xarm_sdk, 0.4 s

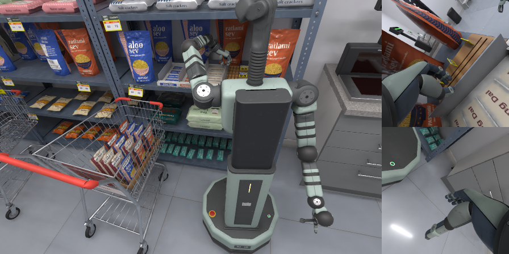R -213 -355 482, -19 -13 -97, 94 -30 -15, 81, tips 13 -10 103, 18 89 104, 3 90 105, -11 90 102. L 591 90 1006, 8 -12 -99, 18 98 -11, 13, tips 12 -27 104, 20 -52 105, 5 -52 105, -8 -34 55. Base. Camera -725 169 1631, 74 11 -67, 8 -99 -8
right.set_servo_cartesian([-213.2, -354.9, 481.8, -171.5, 10.2, 73.9])
right.set_gripper_position(850)
right.move_thumb(12.5, -10.4, 103.3)
right.move_index(17.7, 89.0, 104.3)
right.move_middle(3.3, 89.6, 105.3)
right.move_ring(-10.5, 89.9, 102.2)
left.set_servo_cartesian([590.8, 90.3, 1005.6, -173.8, 5.8, 170.3])
left.set_gripper_position(133)
left.move_thumb(12.2, -27.1, 104.0)
left.move_index(20.3, -52.1, 105.3)
left.move_middle(5.4, -52.5, 105.2)
left.move_ring(-8.1, -33.6, 54.7)
base.move(0.0, 0.0, 0.0)

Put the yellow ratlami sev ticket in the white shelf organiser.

right.set_servo_cartesian([-213.2, -355.2, 481.5, -171.5, 10.2, 73.9])
left.set_servo_cartesian([596.0, 86.6, 1034.5, -176.8, 1.6, 170.1])
left.set_gripper_position(132)
left.move_thumb(12.2, -26.9, 104.0)
left.move_index(20.3, -52.2, 105.3)
left.move_middle(5.7, -52.8, 105.2)
left.move_ring(-8.1, -33.6, 55.5)
